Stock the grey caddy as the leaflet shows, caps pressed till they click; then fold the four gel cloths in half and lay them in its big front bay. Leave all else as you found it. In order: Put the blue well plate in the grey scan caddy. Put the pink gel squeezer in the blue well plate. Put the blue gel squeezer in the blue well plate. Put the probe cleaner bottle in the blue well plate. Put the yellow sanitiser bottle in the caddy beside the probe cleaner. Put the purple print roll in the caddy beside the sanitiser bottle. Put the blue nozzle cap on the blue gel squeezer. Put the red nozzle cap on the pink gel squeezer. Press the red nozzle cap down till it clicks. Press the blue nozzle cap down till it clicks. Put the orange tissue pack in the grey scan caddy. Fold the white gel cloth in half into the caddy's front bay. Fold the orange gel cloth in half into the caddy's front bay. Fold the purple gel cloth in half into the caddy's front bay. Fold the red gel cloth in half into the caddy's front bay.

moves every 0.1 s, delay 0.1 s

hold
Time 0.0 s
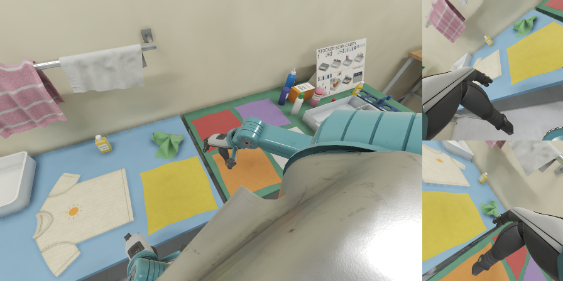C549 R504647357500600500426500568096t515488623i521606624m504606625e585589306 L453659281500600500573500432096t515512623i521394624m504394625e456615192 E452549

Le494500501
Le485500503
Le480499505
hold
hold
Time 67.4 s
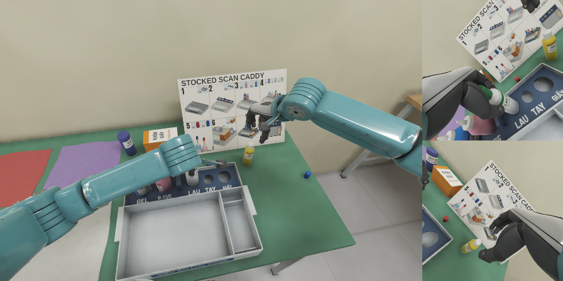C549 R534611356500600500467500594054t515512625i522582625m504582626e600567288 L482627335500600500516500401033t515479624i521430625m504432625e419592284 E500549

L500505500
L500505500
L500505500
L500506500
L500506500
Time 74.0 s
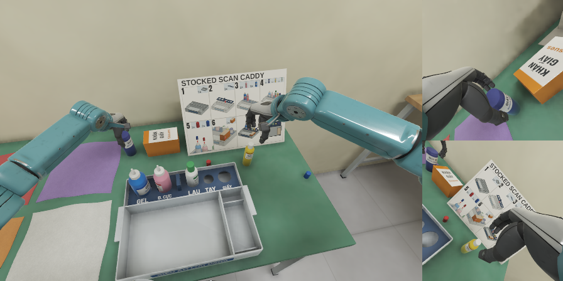C549 R534611356500600500467500594054t515512625i522582625m504582626e600567288 L415638377500600500516500401067t515494624i521412625m504412625e399581283 E500549

hold
hold
hold
hold
R500507503500501500500
R499515506500503500500 L500500500500500501500
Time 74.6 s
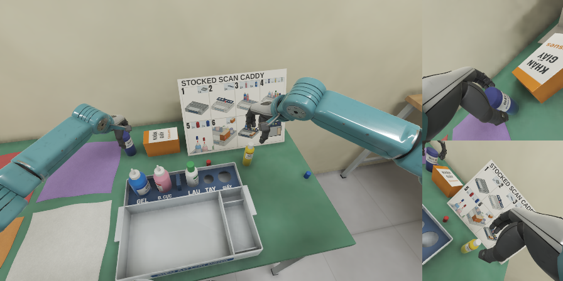C549 R534612356500600500467500594054t515512625i522582625m504582626e600567288 L416640377500600500516500401067t515494624i521412625m504412625e400582283 E500549

R498523509500504500500
R498528511500504500500
R499532510500504500500
R499532508501503500500
R499532504501502500500
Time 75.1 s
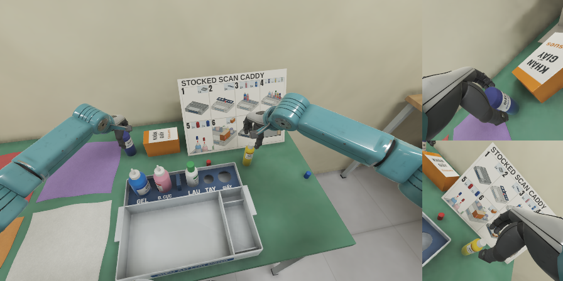C549 R533625361500600500473500596054t515512625i522582625m504582626e595573288 L416640377499600500516500401067t515494624i521412625m504412625e400582283 E500549

R500532502
R500529500
R501525500
R500518500
R500512500
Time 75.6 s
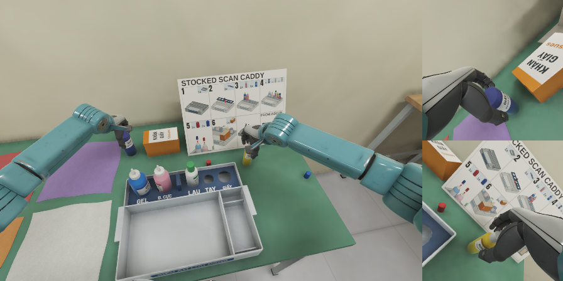C549 R533640362500600500475500597054t515512625i522582625m504582626e590579287 L416640377499600500516500401067t515494624i521412625m504412625e400582283 E500549

R500505500
R500502500
hold
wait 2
Rt500505500i499495500m500494500
hold
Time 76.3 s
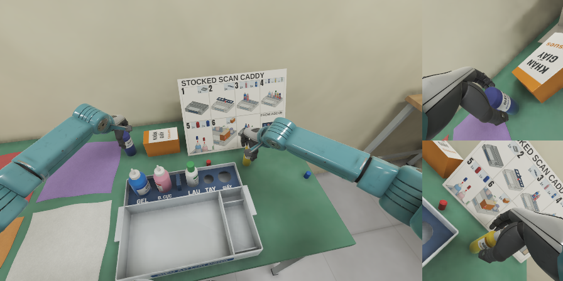C549 R533643362500600500474500597054t515512625i522582625m504581626e589581286 L416640377499600500516500401067t515494624i521412625m504412625e400582283 E500549

Ri500495500m500494500
Rt500504500i500495500m500494500
Rt500505500i500495500m500494500
Ri500495500m500494500
Rt500505500i500495500m500494500
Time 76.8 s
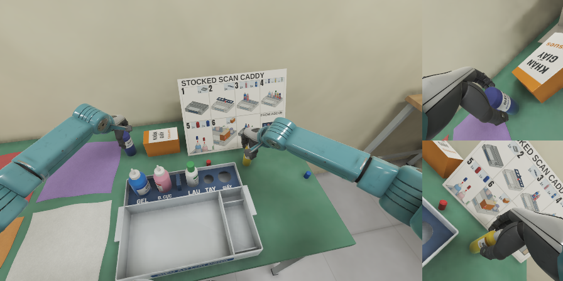C549 R533643362500600500474500597037t515520625i521573625m504571626e589581286 L416640377499600500516500401067t515494624i521412625m504412625e400582283 E500549

Rt500505500i500495500m500494500
Rt500506500i500495500m500494500
Rt500501499i500495500m500499499
Ri500497500
Rt500508498i500497499m500497498
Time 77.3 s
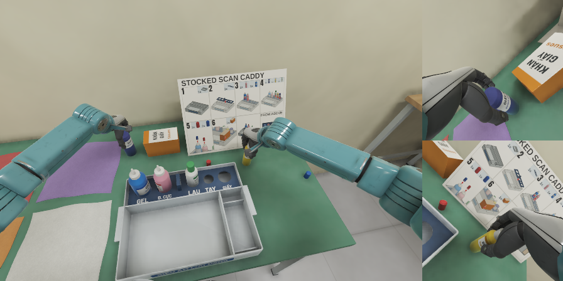C549 R533643362500600500475500597028t515522625i521566626m504566626e589581286 L416640377499600500516500401067t515494624i521412625m504412625e400582283 E500549

Rt501514498i500495499m500495499
Ri500495498
Rt501511498m500495499
hold
hold
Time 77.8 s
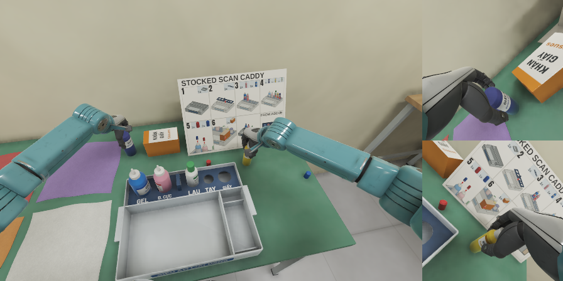C549 R533643362500600500475500597026t515525625i521567625m504565626e589581286 L416640377499600500516500401067t515494624i521412625m504412625e400582283 E500549

hold
R500493500e503494503
R500484500
R500475500
R499470500
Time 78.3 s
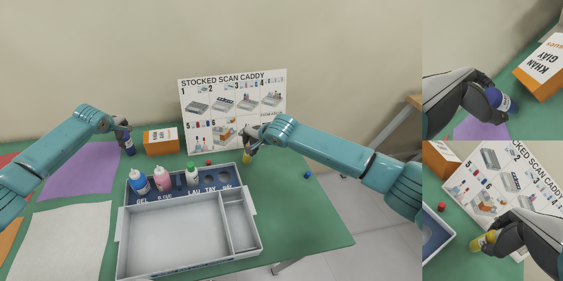C549 R533637362500600500475500597026t516525625i521567625m504565626e591578287 L416640376499600500516500401067t515494624i521412625m504412625e400582283 E500549

R500467500t500512498i499493499m501494498
R499468499t500513497i499492498
R493471496t500514497m500493498
R486475491
R479484487
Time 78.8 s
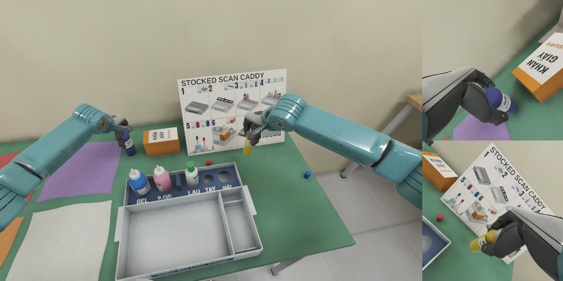C549 R531622361500600500475500597025t515525625i521566625m504564626e593573289 L416640377499600500516500401067t515494624i521412625m504412625e400582283 E500549

R475493484t500515496
R473499481e489502505
R474499481
R473499482
R473500482499500500500
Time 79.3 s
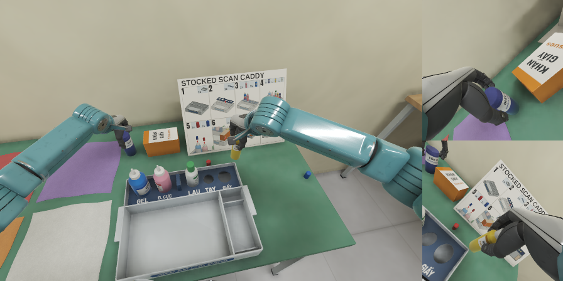C549 R518619352500600501475499597025t515525625i521566625m503564626e589574291 L416640377499600500516500401067t515494624i521412625m504412625e400582283 E500549

R473500482
R473499482
R473499482
R473500482
R474503482
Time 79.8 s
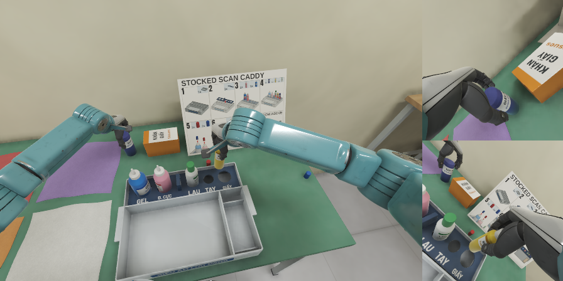C549 R504619342500600500475500597025t515525625i521566625m503564626e580577293 L416640377499600500516500401067t515494624i521412625m504412625e400582283 E500549

R476507484
R484514489
R493518495e495506497
R498516499
R500511500
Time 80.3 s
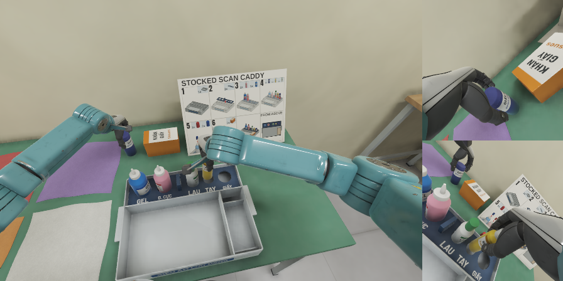C549 R495625337500600500475500597025t515525625i521566625m503564626e572581293 L416640377499600500516500401067t515494624i521412625m504412625e400582283 E500549

R500506500
Rt499514497m501493497
R500500500
hold
hold
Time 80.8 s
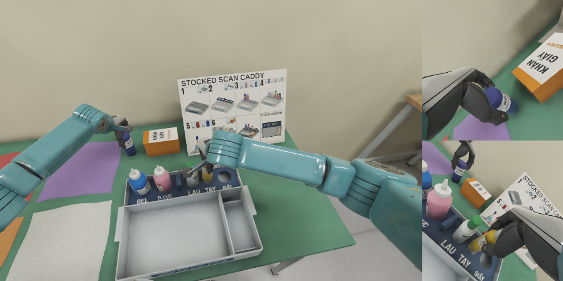C549 R495628337500600500474500597025t515525625i521566625m504564626e572582292 L416640377499600500516500401067t515494624i521412625m504412625e400582283 E500549

R500500500
R500501500501500499500
R500502501501500498500
R500502501500500497500
R500502500
R501504500
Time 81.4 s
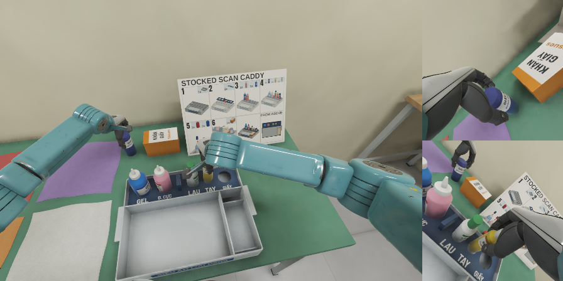C549 R495628337503600500474500597025t514525625i521566625m504564626e571582292 L416640377499600500516500401067t515494624i521412625m504412625e400582283 E500549

R501506500
R500506500
R500506500
R500506500
R500506500
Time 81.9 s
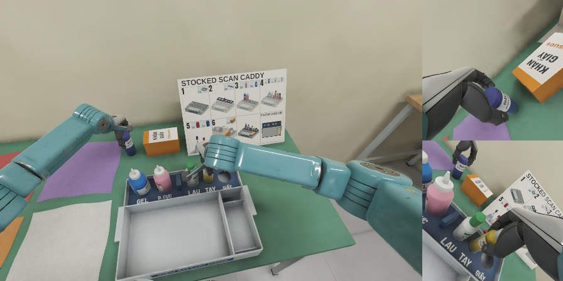C549 R495631337503600500474501597025t514525625i521566625m504564626e571583292 L416640377499600500516500401067t515494624i521412625m504412625e400582283 E500549

R500505500
R500505500
R500506500
R500506500
R500505500
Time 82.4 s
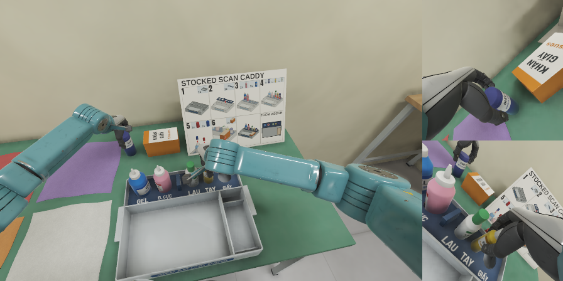C549 R495634337503600500474501597025t514525625i521566625m504564626e571584291 L416640377499600500516500401067t515494624i521412625m504412625e400582283 E500549

R500505500
R500506499
R500506499
R500506500
R500505501
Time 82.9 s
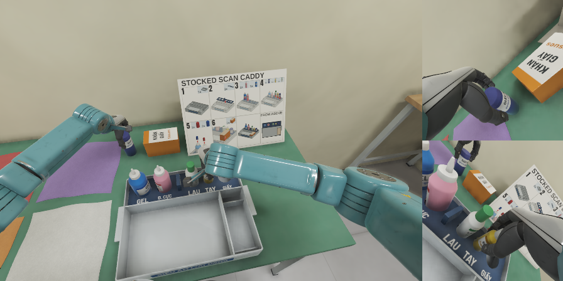C549 R495637337503600500474501597025t514525625i521566625m504564626e570586290 L416640377499600500516500401067t515494624i521412625m504412625e400582283 E500549

R500505500
R500505500
R500506500t501515496m501493496
R499506500
R499506500
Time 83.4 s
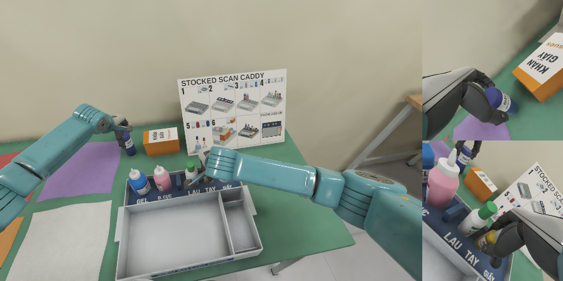C549 R496640337503600500474501597025t515525625i521566625m504564625e570587289 L416640377499600500516500401067t515494624i521412625m504412625e400582283 E500549

R500505500
R501505500e500499501
R500500500
hold
R500500500
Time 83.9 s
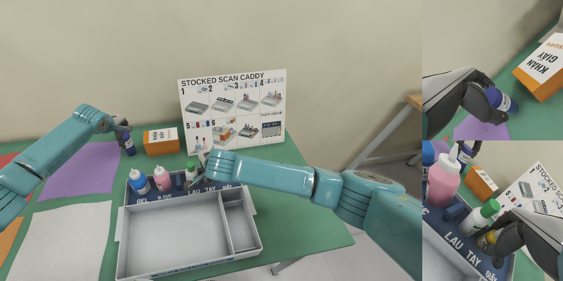C549 R495642337503600500475501597025t515524624i521566625m505564624e570587289 L415640377499600500516500401067t515494624i521412625m504412625e400582283 E500549

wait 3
Rt501508498i500496499m500496499
Rt500501500i500499500m500499500
Rt500499500i500501500m500501500
Rt500499500i500502500m500502500
Rt500499500i500502500m500502500
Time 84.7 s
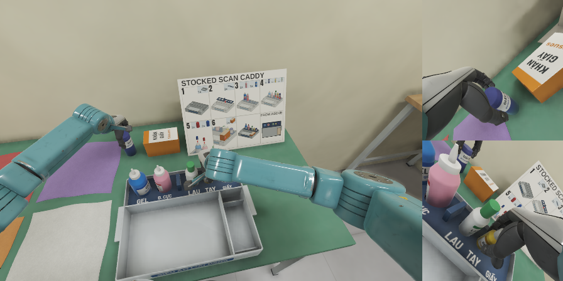C549 R495642337503600500475501597029t515522625i521567625m504565625e570587289 L416640377499600500516500401067t515494624i521412625m504412625e400582283 E500549

Rt500498500i500503500m500503500
Rt500493500i500508500m500510500
Rt500491500i500511500m500513500
Ri500509500
hold
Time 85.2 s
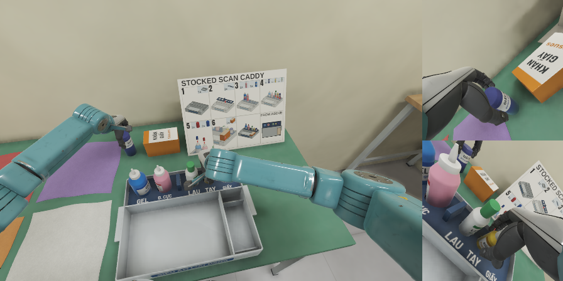C549 R495642337503600500475501597047t515515625i521577625m504577625e570587289 L416640377499600500516500401067t515494624i521412625m504412625e400582283 E500549

hold
Rt500500499
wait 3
R500489499
R500477499
R500465500
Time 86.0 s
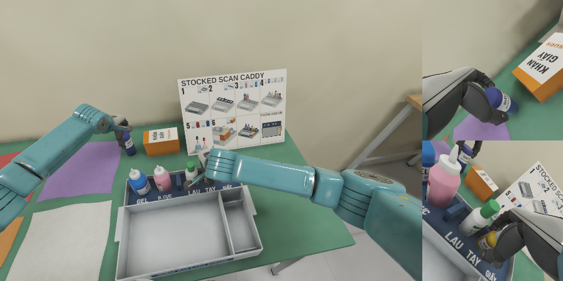C549 R495640337503600500474501597052t515513624i521580625m504580625e570586289 L416640377499600500516500401067t515494624i521412625m504412625e400582283 E500549

R502457501
R508455502
R517460502
R530472504500499500500
R541485506500498500500t500501500
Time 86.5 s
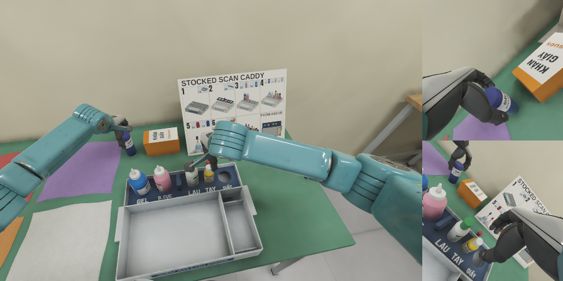C549 R499619337503600500474500597052t515513624i521580625m504580625e574579293 L416640377499600500516500401067t515494624i521412625m504412625e400582283 E500549

R546495507500498501500
R547499506e542490485
R547500506500499501500t501504500i500497500m500499500
R547500506500498500500t500500501i500500501m500501500
R547500506499498500500t500504500i500497500m500499500
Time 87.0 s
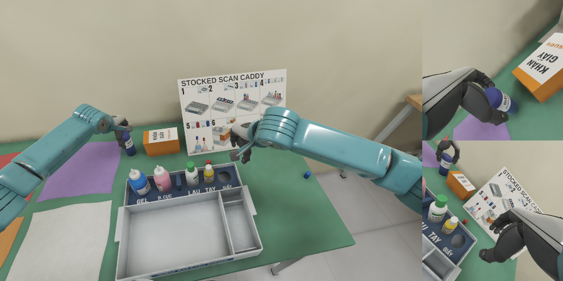C549 R522615340502600501472499596050t515515624i521579625m504580625e595574287 L416640377499600500516500401067t515494624i521412625m504412625e400582283 E500549

R547500507499498501500t500499500i500501500
R547500507i500500499
R548500507500498500500t500499500m500499500
R548501506500498500500
R547504505t500501500i500499500m500499500
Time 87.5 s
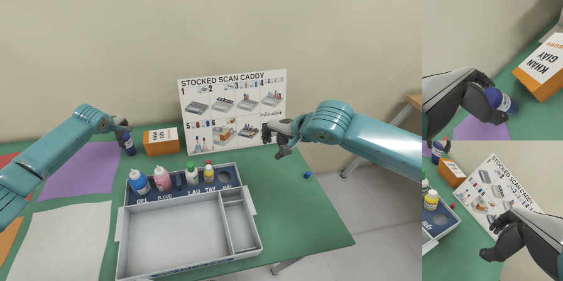C549 R547615343501600500468500595048t515515624i521578625m504579625e612568275 L416640377499600500516500401067t515494624i521412625m504412625e400582283 E500549

R546508504t500504500i500498500
R546511503500499500500t500501500m500499500e517487481
R546513502t500503500
R544515502t500500501m500499500
R539515501t500503500i500499500
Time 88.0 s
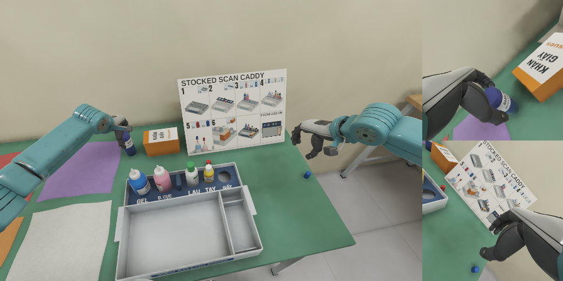C549 R572619345500600500466500594045t515517624i521577625m504578625e622561264 L416640376499600500516500401067t515494624i521412625m504412625e400582283 E500549

R533513500t500499500i500500501
R524509501
R516506501
R508503500
hold
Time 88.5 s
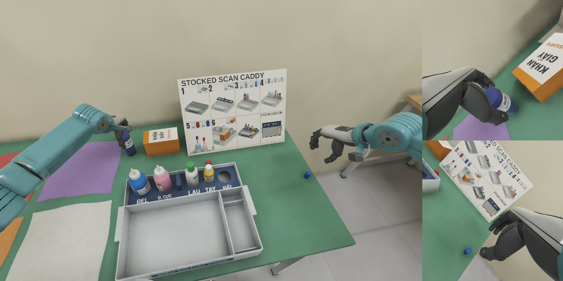C549 R587625346500600500466500594045t515517624i521577626m504577625e625560259 L416640377499600500516500401067t515494624i521412625m504412625e400582283 E500549

R500500500
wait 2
R500501500 L500499500
R500505500e500507499 Le498503500
R500509500e499515498 Le496506500
R500513500e499520498 Le494510500
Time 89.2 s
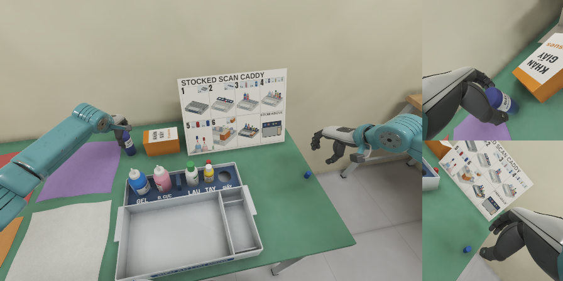C549 R588626345501600500466500594045t515517624i521577626m504577625e625560259 L416639376499600500516500401067t515494624i521412625m504412625e400581283 E500549

R500515500e500522498 Le493512501
R499518500e500525499 Le492514501
R499519500e500525499 L500499500e491514502
R500519500e500525499 Le492514502
R501518500e500523499 Le493514502
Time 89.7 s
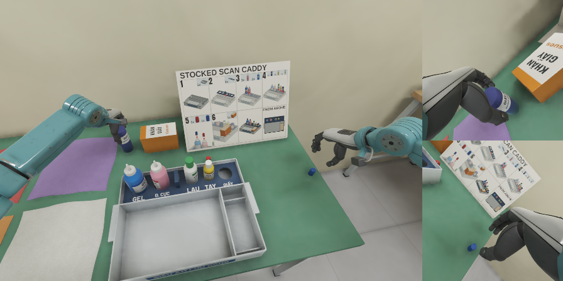C549 R588626343501600500466500594045t515517624i521577626m504577625e625563255 L416630374499600500516500401067t515494624i521412625m504412625e396579281 E500549

R500516500e500521499 Le494513502
R499513500e500518499 L500501500e496510502
R499509500e499514499 Le497507502
R500504500e499510499
Re499506499
